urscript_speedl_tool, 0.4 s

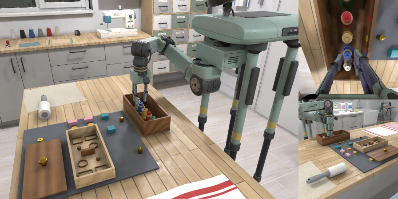R -44 499 1004, -3 100 6, -93 0 -38, 31. Base. Camera 585, 0 45 89, 100 0 0

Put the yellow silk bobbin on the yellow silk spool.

speedl(in_tool([0.023, 0.108, -0.063, 0.03, 0.13, 0.65]), a=5)
rq_move(189)
set_base([0.000, 0.000, 0.000])
